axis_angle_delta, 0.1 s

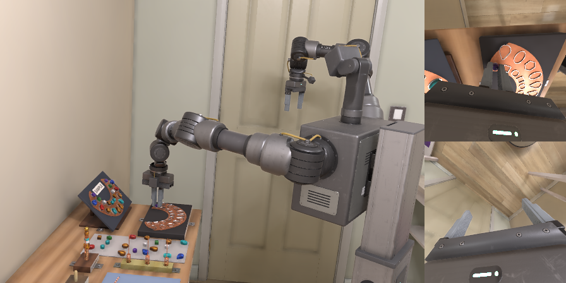R 479 -446 384, 0 0 -100, 0 100 0, 110. L 672 204 37, 0 0 -100, -94 -34 0, 12. Base. Camera -429 1326 670, 59 -77 -23, -78 -62 7

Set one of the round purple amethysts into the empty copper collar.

right position: 0.0 0.0 0.0
left position: 0.0 0.0 -0.2; gripper: 2.2
base: 0.0 0.0 0.0
